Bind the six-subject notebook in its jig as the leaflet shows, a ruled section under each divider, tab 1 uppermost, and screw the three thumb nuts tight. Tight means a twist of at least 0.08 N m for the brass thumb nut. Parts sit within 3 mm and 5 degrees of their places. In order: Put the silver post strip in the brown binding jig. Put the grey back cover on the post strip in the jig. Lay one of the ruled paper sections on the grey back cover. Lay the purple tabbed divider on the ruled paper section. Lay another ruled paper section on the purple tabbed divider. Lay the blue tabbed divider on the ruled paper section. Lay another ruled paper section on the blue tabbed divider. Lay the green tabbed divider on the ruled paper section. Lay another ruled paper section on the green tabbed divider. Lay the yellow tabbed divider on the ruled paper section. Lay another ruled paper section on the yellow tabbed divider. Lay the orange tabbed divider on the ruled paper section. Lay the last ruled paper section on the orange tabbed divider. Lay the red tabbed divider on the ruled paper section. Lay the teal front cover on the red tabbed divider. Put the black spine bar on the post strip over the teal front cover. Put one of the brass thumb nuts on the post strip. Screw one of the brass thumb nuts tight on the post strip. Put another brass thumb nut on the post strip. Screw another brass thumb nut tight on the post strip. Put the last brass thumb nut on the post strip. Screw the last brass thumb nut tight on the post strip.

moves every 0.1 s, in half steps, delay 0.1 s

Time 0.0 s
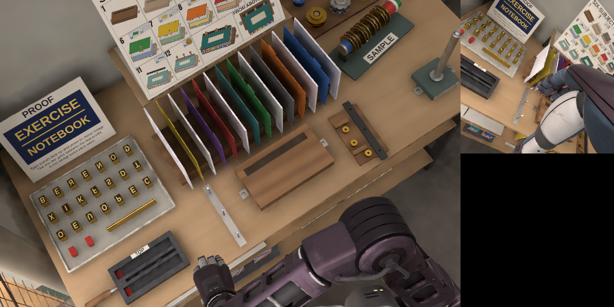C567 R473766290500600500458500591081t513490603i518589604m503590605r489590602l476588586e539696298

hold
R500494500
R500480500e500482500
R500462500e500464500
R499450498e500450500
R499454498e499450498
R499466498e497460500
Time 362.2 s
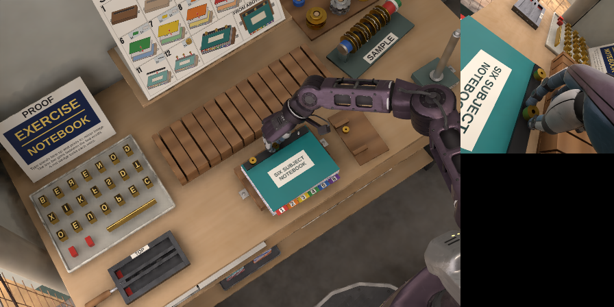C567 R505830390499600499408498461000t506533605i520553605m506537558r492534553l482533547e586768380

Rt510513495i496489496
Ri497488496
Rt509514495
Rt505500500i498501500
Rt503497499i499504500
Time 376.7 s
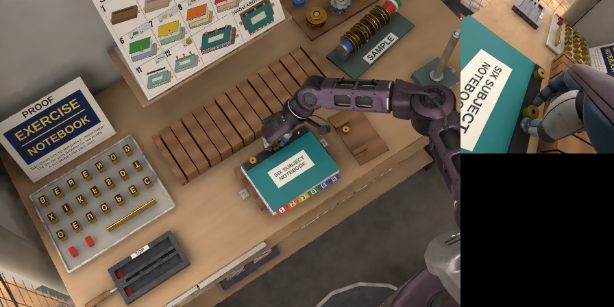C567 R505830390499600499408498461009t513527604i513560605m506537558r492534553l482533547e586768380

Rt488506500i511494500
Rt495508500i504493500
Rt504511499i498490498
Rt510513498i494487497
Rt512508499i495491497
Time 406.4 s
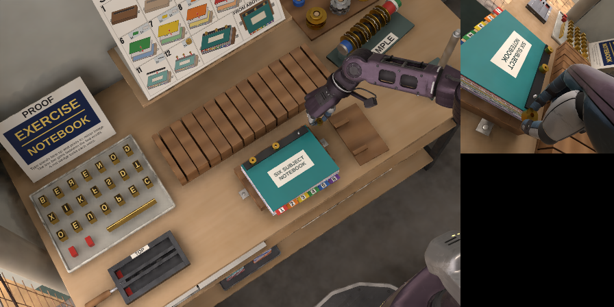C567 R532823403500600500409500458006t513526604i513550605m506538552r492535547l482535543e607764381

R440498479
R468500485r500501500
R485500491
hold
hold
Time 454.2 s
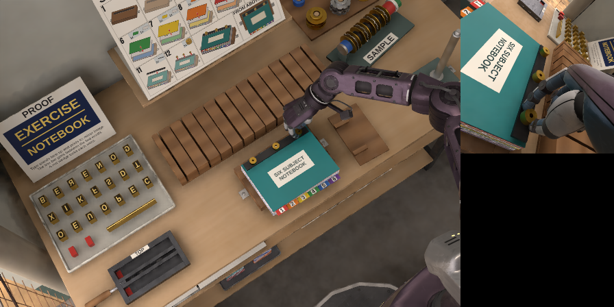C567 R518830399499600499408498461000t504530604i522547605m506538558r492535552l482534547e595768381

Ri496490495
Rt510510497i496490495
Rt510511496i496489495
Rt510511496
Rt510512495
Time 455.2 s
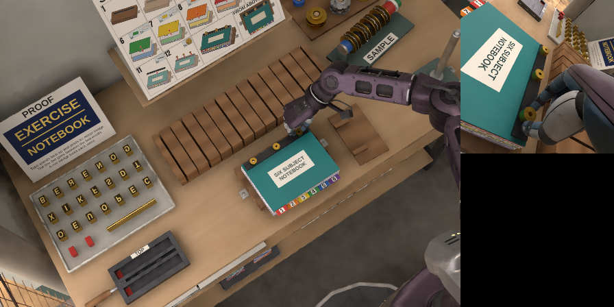C567 R519830399499600499408498461009t512524604i513552605m506538558r492535552l482534547e595768381

Rt493499500i506501500
Rt489503500i511497500
Rt489506500i511494500
Rt495507500i506493500
Rt502510499i498491498
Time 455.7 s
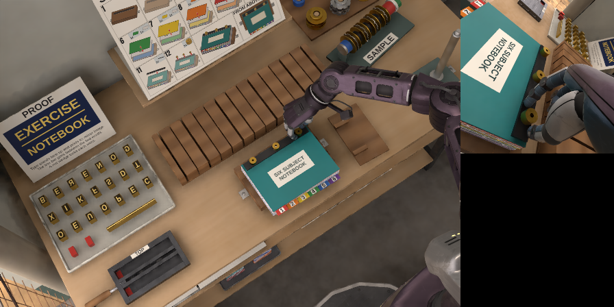C567 R519830399499600499408498461007t501525604i525550605m506538558r492535552l482534547e595768381

Rt509512498i494488496
Rt510512498i493487495
Rt511507499i495491497
Ri495491496
Rt511507498
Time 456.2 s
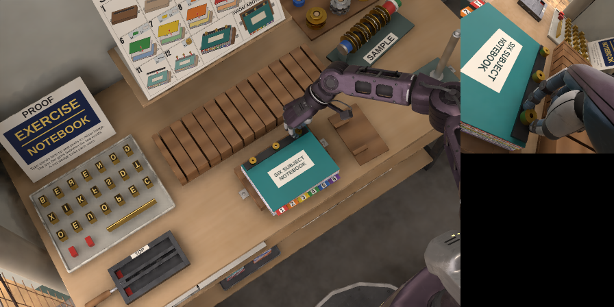C567 R518830399499600499408498461000t503530604i522546605m506538558r492535552l482534547e595768381

hold
Rt510509497i496490495
Rt510510497
Rt510511496
hold
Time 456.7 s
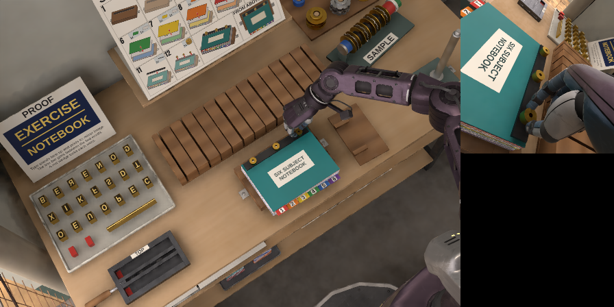C567 R518830399499600499408498461004t508527604i517549605m506538558r492535552l482534547e595768381

hold
Rt500497500i499503500
Rt499494500i500505500
Ri501504500
Rt496498500i504501500
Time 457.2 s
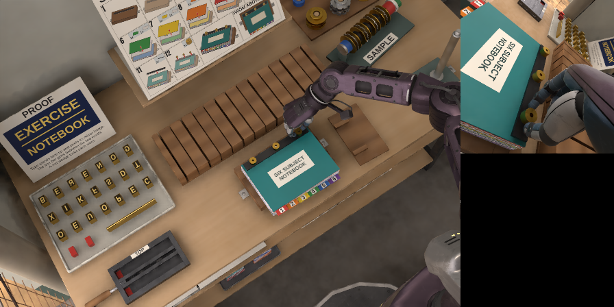C567 R519830399499600499408498461009t509523604i516552605m506538558r492535552l482534547e595768381

Rt493502500i507498500
Rt492505500i508496500
Rt495506500i505495500
Rt501508500i499493499
Rt507511499i494489497
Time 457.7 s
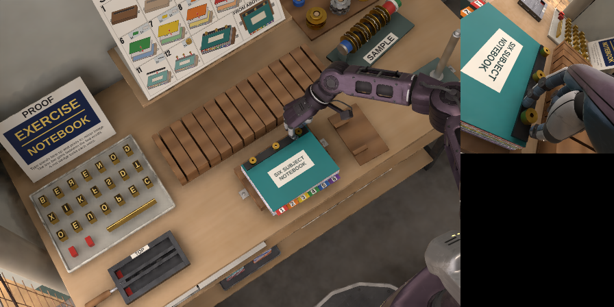C567 R519830399499600499408498461006t501525604i525550605m506538558r492535552l482534547e595768381

Rt510512498i493487495
Rt511507499i495491497
hold
hold
Ri497491496
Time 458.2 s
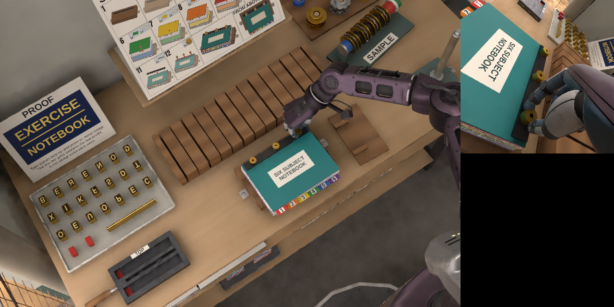C567 R518830399499600499408498461001t505529604i521547605m506538558r492535552l482534547e595768381

hold
Rt509509498
hold
hold
hold
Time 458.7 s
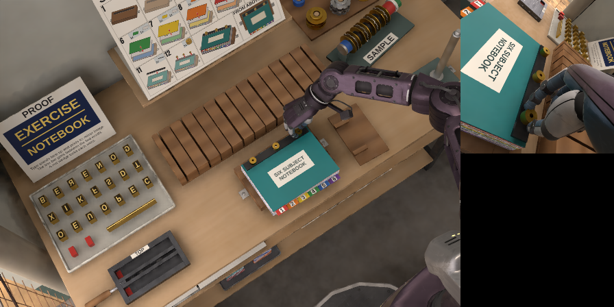C567 R518830399499600499408498461002t505528604i520547605m506538558r492535552l482534547e595768381

Rt506511497
Rt501504499i500496498
Rt496498499i503502499
Rt497497500i503503500
Rt501495500i500505500
Rt506495500i495505500
Rt509495500i491505500
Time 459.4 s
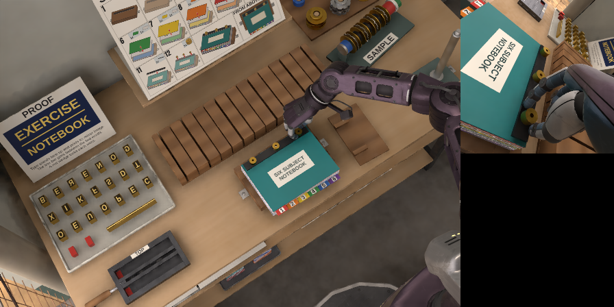C567 R519830399499600499408498461006t502526604i523550605m506538558r492535552l482534547e595768381

Rt501500500i499500500
Rt500501500i500501500m500500501
Rt503500500i497502500m500499504r500500502l500500501
Rt505499501
Rt505505500i495500500r500499503l501499503
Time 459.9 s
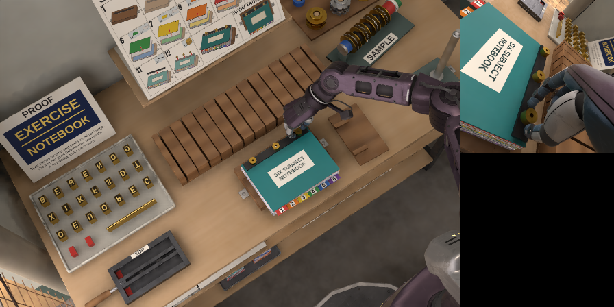C567 R519830399499600499408498461010t508523604i518554605m506538559r492535553l482534547e595768381

Rt502505500i498498500
Rt501504500i499497500
Rt501500500i500497501
Ri500497501
Ri500495500
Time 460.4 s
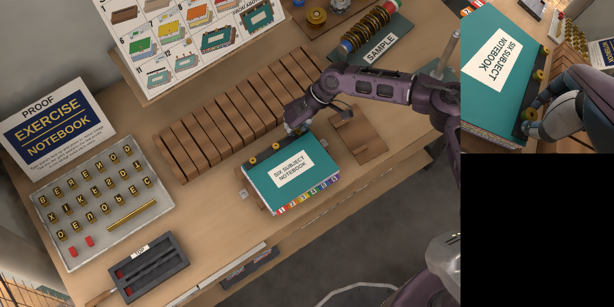C567 R519830399499600499408498461008t512524605i513553605m506537562r492534556l482533550e595768381

Ri500493500
Rt500502499i500496499
Rt501508498i501493497r500500499l500500499
Rt501513497i502490496m500500497r500500497l500500498
Rt501513497i502489496
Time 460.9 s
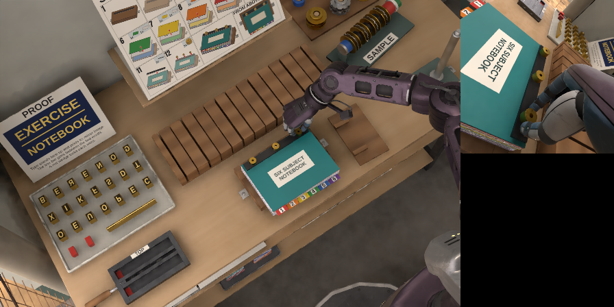C567 R518830399499600499408498461008t512523605i513550606m506537562r492534556l482533550e595768381

Rl501500498
Ri502488496m500500497r500500498l501500498
Rr500500498
Rt502512497m500500497r500500498l500500498
hold
Rm500500498r500500498l500500498
hold
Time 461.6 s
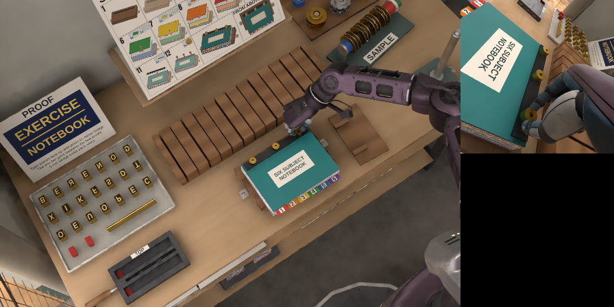C567 R519830399499600499408498461006t512525605i513550606m506537556r492533551l482533545e595768381

Rm500500498r500500498l500501498
hold
hold
Rm500501499r499501499l500501499
hold
hold
R502498496
Rr500501499
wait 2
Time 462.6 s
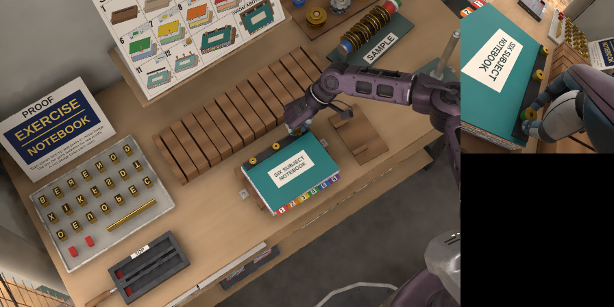C567 R519830399499600499408498461006t512525605i513550606m506538553r491535547l482535543e596768381

Rt501511497i501490497m500500501r500500501
Rt500499500i500501500r500499502l500500501
Rt500495500i501505500m500500502l500499502
Rt497496500i504503500m500500502r500499502
Rt492499500i508500500m500500502r500500502l501500502
Rt489504500i511496500m500500502
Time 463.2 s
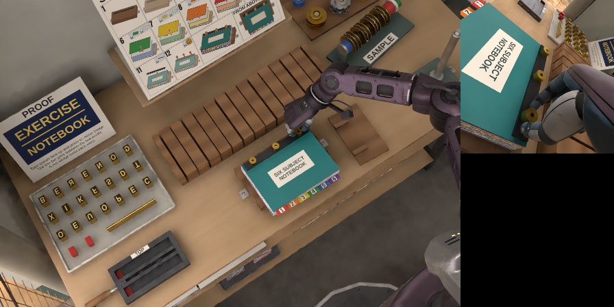C567 R519830399499600499408498461011t511522605i514554606m506538555r492534549l482534544e596768381

Rt490506500i509494500r500500502
Rt497508500i503493499l500500501
Rt505510500i497490498m500500501
Rt510512498i493487496
Rt512507499i494490497m500500501
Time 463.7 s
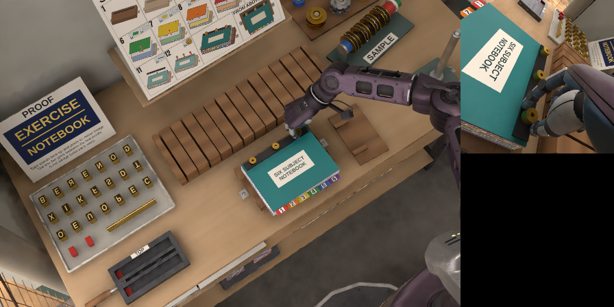C567 R519830399499600499408498461000t502529605i524546606m506538557r492534552l482534546e596768381

Rt511507499
Rt510508498i495491496r500500501
Rt510509497i495490495m500500501l500499501
Ri495490495
Rt509511496i495489495
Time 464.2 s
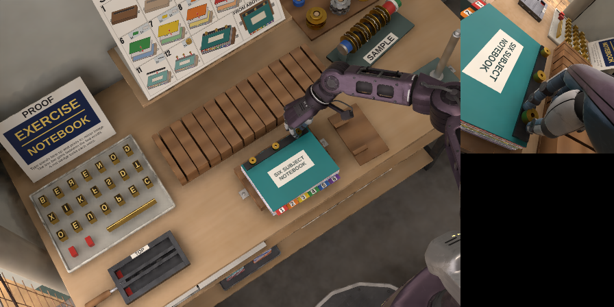C567 R519830399499600499408498461002t506528605i521547606m506538558r492534553l482534547e596768381

Rt509513496
hold
Rt506514495
Rt501500499i498500500
Rt500497500i498503500
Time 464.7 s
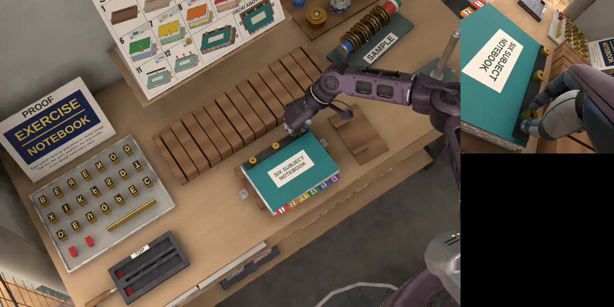C567 R519830399499600499408498461006t514526605i515550606m506538559r492534553l482533547e595768381

Rt499495500i498505500
Rt498497500i501503500
Rt493499500i506501500
Rt489503500i511497500
Rt488506500i511494500
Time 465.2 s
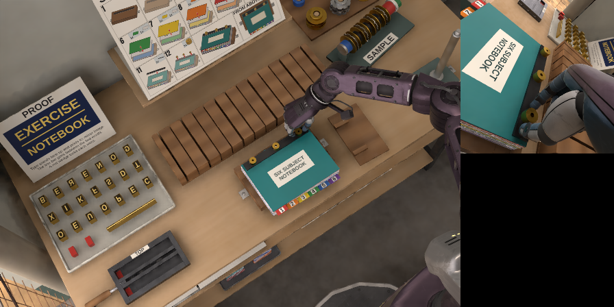C567 R519830399499600499408498461012t511521605i515554606m506538559r492534553l482533547e596768381

Rt493507499i506493499
Rt501509499i499491498
Rt508512498i494488496
Rt511512498i494488496
Rt511507499i495491497
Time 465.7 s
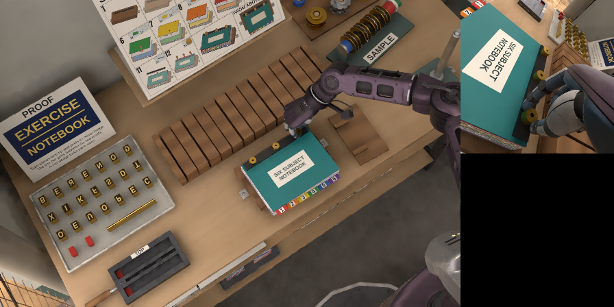C567 R519830399499600499408498461000t502530604i523545605m506538559r492534553l482533547e596768381

hold
Ri495491496
Rt510508497i495490495
Rt511510497i495490495
R500500497t511511496
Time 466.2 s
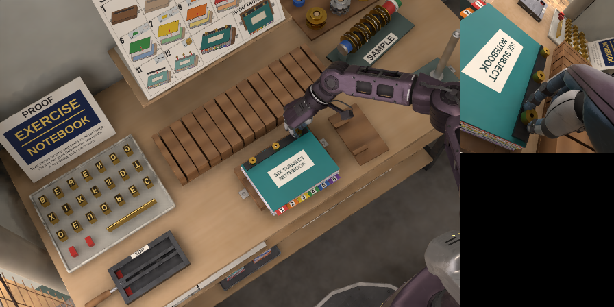C567 R519830399499600499408498461001t505528605i520547606m506538559r492534553l482533547e596768381

Ri497488495
hold
hold
Rt503498500i498502500
Rt502495500i498505500
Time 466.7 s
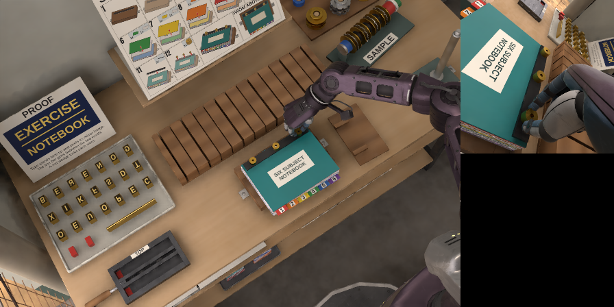C567 R519830399499600499408498461005t511526605i514549606m506538559r492534553l482533547e596768381

Ri499505500
Rt496497500i503503500
Rt491501500i509499500
Rt487505500i511495500
Rt491507500i509493500
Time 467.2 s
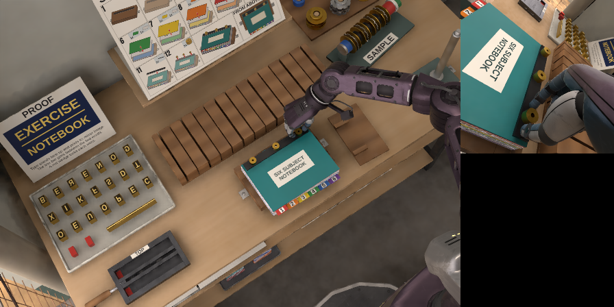C567 R519830399499600499408498461012t509521605i517554606m506538559r492534553l482533547e596768381

Rt498509499i503492499
Rt506511499i496489497
Rt511513498i493487496
Rt511507499i494491497
hold
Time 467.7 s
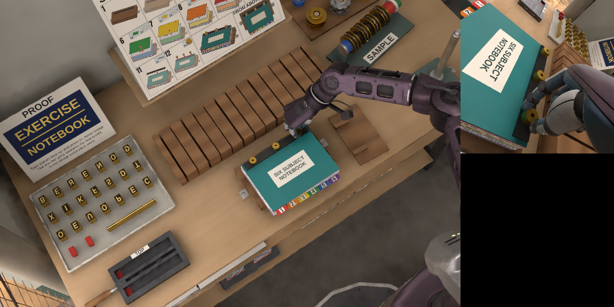C567 R519830399499600499408498461000t503530605i523545605m506538559r492534553l482533547e596768381

Rt510507498i495491496
Rt511509498
Rt511510497i496490495
Rt511511496i496490495
Rt510512496
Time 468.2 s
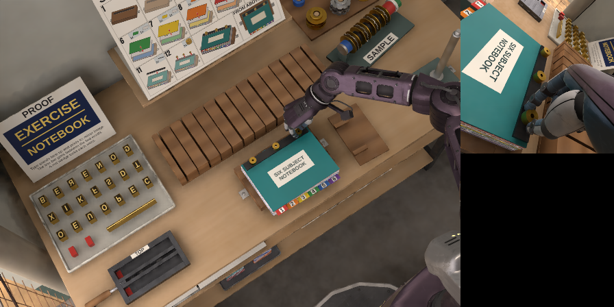C567 R519830399499600499408498461002t506528605i520547606m506538559r492534553l482533547e596768381

Rt509513496
Ri499487495
Rt503499500i497501500
Rt503496500i498504500
Rt502496500i500505500
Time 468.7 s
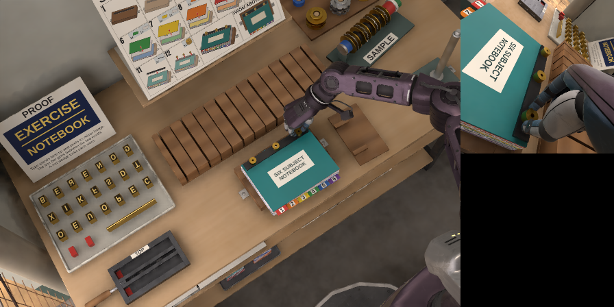C567 R519830399499600499408498461006t511525605i513550606m506538559r492534553l482533547e596768381

Rt498497500i502503500
Rt492500500i507501500
Rt488503500i510497500
Rt489506500i511494500
Rt495507499i506493499
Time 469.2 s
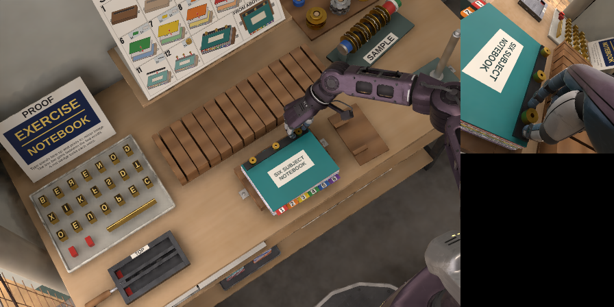C567 R519830399499600499408498461011t506522605i519554606m506538559r492534553l482533547e596768381

Rt503510499i498490498
Rt509512498i493487496
Rt510511498i493487496
Rt511507499i495491497
hold
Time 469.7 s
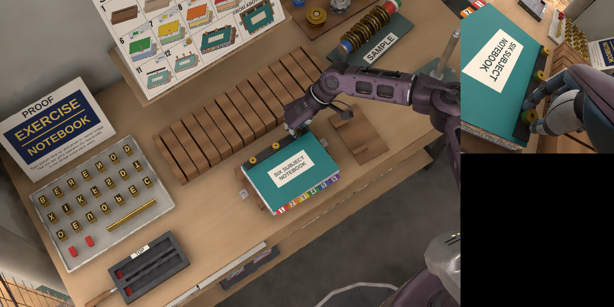C567 R519830399499600499408498461000t503530605i522546606m506538559r492534553l482533547e596768381

Rt511508498i496491496
Rt511509497i496490495
Rt511510497i495490495
Rt511511496
hold
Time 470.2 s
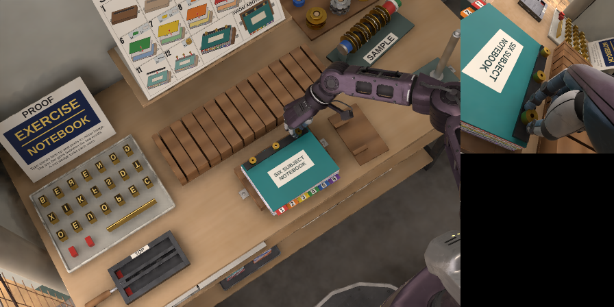C567 R519830399499600499408498461003t506527605i519548606m506538559r492534553l482533547e595768381

Rt509514495
hold
Rt503498500i498503500
Rt502495500i497505500
Rt500496500i499505500
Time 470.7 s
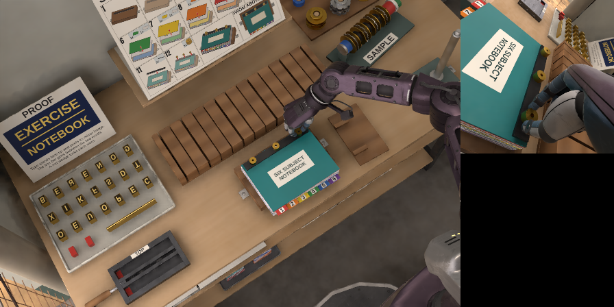C567 R519830399499600499408498461006t512525605i514550606m506538559r492534553l482533547e596768381

Rt495498500i505502500
Rt490502500i510498500
Rt488505500i511495500
Rt492507500i507493500
Rt500509500i501492499
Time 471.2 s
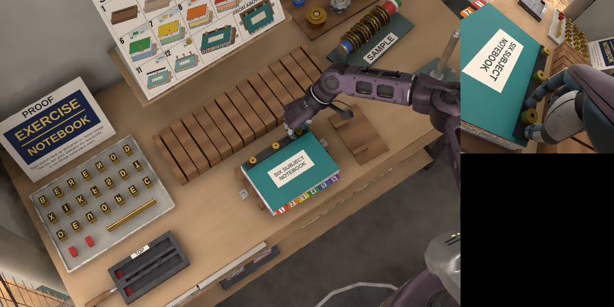C567 R519830399499600499408498461009t504523605i522552606m506538559r492534553l482533547e596768381

Rt507511499i495488497
Rt511512498i493487495
Rt511507499i495491497
hold
Rt511508498i496491496
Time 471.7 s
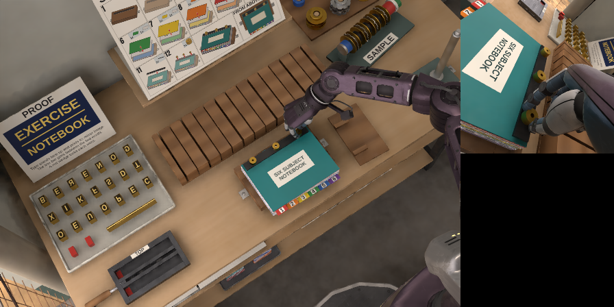C567 R519830399499600499408498461000t504530605i522546606m506538559r492534553l482533547e596768381

Ri495490495
Rt511510497i495490495
Rt511511496
Ri497489495
Ri497488495
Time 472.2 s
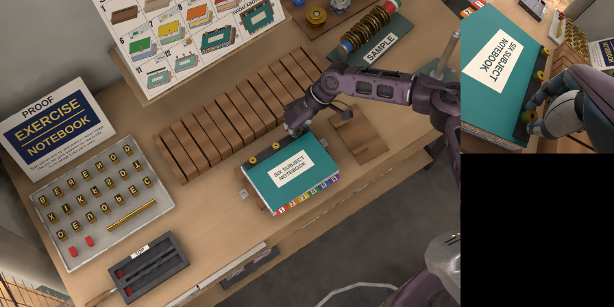C567 R519830399499600499408498461003t506527605i518548606m506538559r492534553l482533547e596768381

Rt510513496
Rt506498500i497502500
Rt506495500i499505500
Ri499506500
Rt498497500i503503500
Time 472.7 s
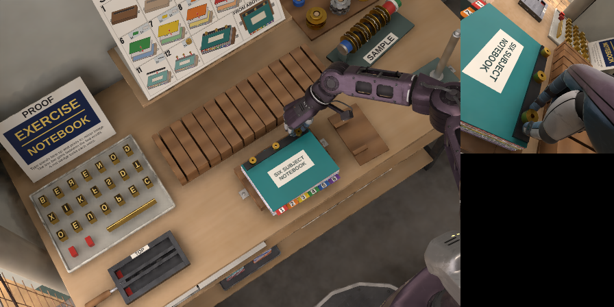C567 R519830399499600499408498461007t510524605i513550606m506538559r492534553l482533547e596768381

Rt492500500i508500500
Rt488504500i512496500
Rt489507500i510494500
Rt496508500i504493499
Rt505511499i497490498
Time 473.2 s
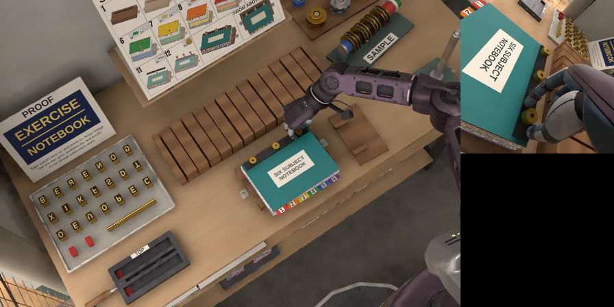C567 R519830399499600499408498461008t502524605i524551606m506538559r492534553l482533547e596768381

Rt510513498i493487496
Rt512508499
Ri495491497
Rt511507499
Rt511508498i495491496
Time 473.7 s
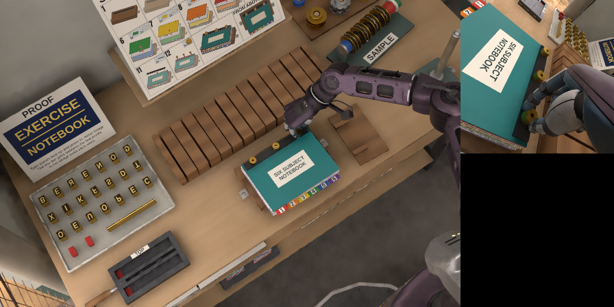C567 R519830399499600499408498461000t503530605i522546606m506538559r492534553l482533547e596768381

Rt512508497
Rt512509497i495490495
Rt513510496
hold
Rt514512497
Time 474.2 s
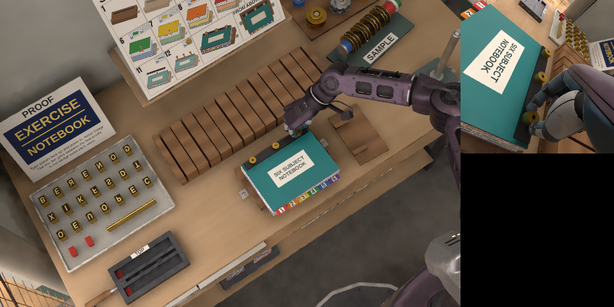C567 R519830399499600498408498460002t503528604i517547606m506538559r492534553l482533547e595768381

Rt510498501i497503500
Rt506495501i497505500
Rt506493501i498506500
Rt502495500i501504500
Rt495499500i506501500
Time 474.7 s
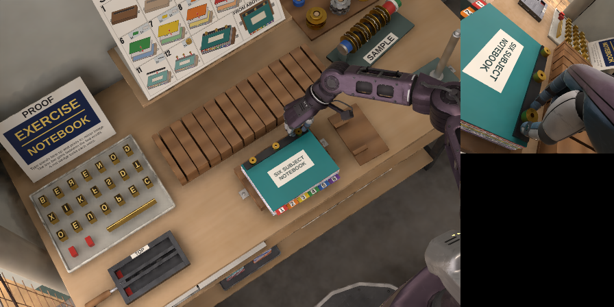C567 R519830399499600499408498461010t512523605i513553606m506538559r492534553l482533547e596768381

Rt489503500i510497500
Rt488506500i511494500
Rt493507500i506493500
Rt501509500i499491499
Rt509512499i494488497
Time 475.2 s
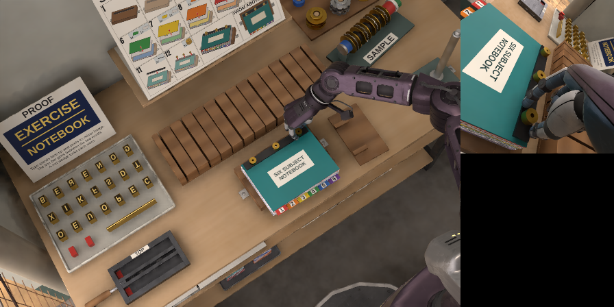C567 R519830399499600499408498461004t500527605i525548606m506538559r492534553l482533547e596768381

Rt511512498i493487495
Rt511507499i495491497
hold
Rt511507498i496491496
Rt511508497i496491495
Rt512509497i496490495
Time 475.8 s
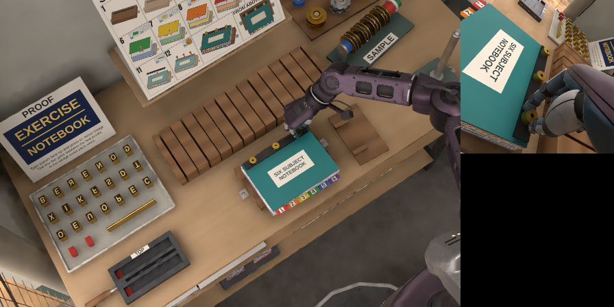C567 R519830399499600499408498461000t504529605i520546606m506538559r492534553l482533547e596768381

Rt512510497i496490495
hold
Rt513511497i497489496
Ri498489496
Rt510508498i498492497
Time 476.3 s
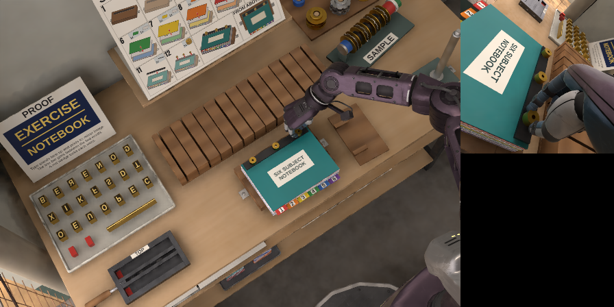C567 R519830399499600498408498460002t503528604i516548606m506538559r492534553l482533547e595768381

Rt508499500i498500499
Rt506493501i499506500
Rt506493501
Rt504495500
Rt500498500
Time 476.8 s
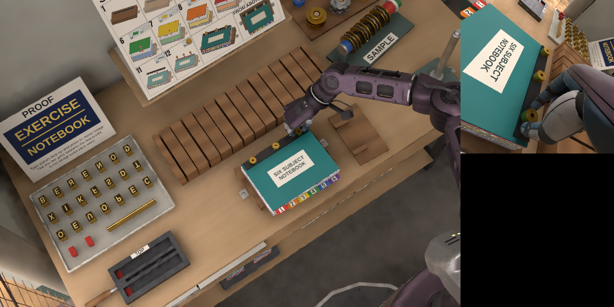C567 R519830399499600499408498461011t513522605i513554606m506538559r492534553l482533547e596768381

Ri501501500
Rt501500500i500500499
Rt501501500i500501500m500500501r500500501
Rt500501500i499502500m499499503r500500502l500499502
Rl501499502
R500490497t500492500i500510500r500500502l500500501
R500472497t500485500i500516500l500500501
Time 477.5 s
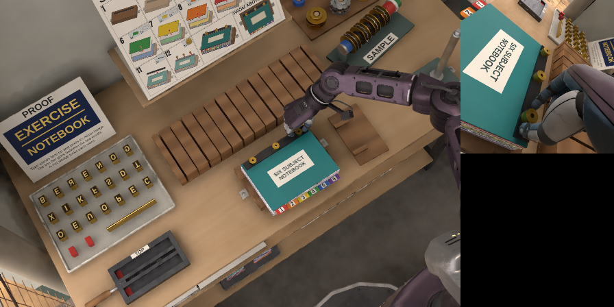C567 R519830399499600499408498461013t513521605i512556606m505537561r492534555l482532549e596768381

R505452496m500499501
R518438494
R540434489
R568442482
R586450480
